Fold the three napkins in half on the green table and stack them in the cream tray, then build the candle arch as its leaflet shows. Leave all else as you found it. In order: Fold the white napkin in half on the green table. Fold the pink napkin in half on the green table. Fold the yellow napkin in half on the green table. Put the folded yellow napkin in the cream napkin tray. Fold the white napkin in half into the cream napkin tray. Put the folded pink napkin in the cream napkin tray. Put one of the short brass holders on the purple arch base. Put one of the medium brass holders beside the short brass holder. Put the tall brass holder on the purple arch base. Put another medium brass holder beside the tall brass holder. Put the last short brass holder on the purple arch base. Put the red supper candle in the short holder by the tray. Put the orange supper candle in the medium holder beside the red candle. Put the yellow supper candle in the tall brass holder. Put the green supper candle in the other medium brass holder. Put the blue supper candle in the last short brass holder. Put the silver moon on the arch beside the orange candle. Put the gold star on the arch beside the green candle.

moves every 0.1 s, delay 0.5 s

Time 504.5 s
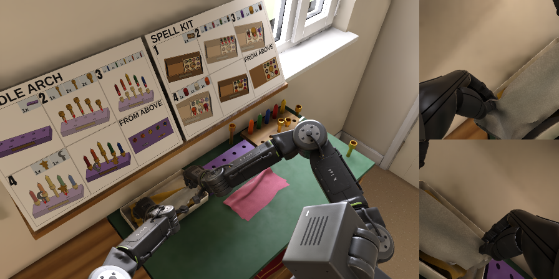C546 R487745430483597520437474573000t513532605i518544606m503543607r490539603l476540592e577678419 L453748403483596520563527427000t513460602i518452606m505454605r489458602l477457592e453679311

R490511511496500497500 L492509509496500497500
R490511511496500497500 L491510510496500496500
R490512512496500497500 L491511511496500496500
R489513512496500497500 L491512511496500496500
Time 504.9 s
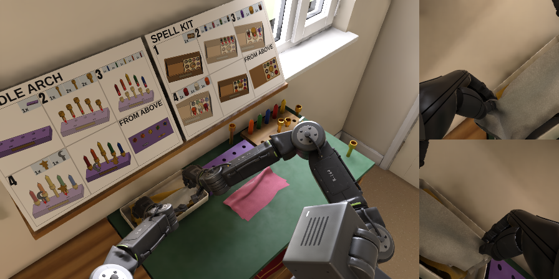C546 R485747432485597518437476574000t513532605i518544606m503543607r490539603l476540592e576679419 L452749404485597518564523426000t513460602i518452606m505454605r489458602l477457592e454680313

R489514513496500497500 L491512511496501497500
R489515512496500496500 L491511511496500497500e508510516
R490514512495500496500 L491512511496500496500e509510516
R491514511495500496500 L491511510495500496500
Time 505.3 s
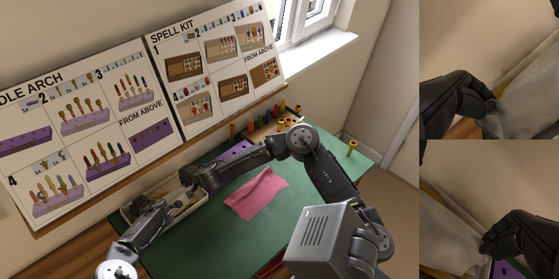C546 R482751436489599513436483575000t513532605i518544606m503542607r490539603l476540592e571681418 L449753408489599512564516425000t513460602i518452606m505454605r489458602l477457592e455683317

R491514511495500496500 L491512510495500496500
R492513510495500496500 L492511509495500496500t506467476
R492513510496500496500 L493510509496500496500
R493511509496500496500 L494509508496500497500
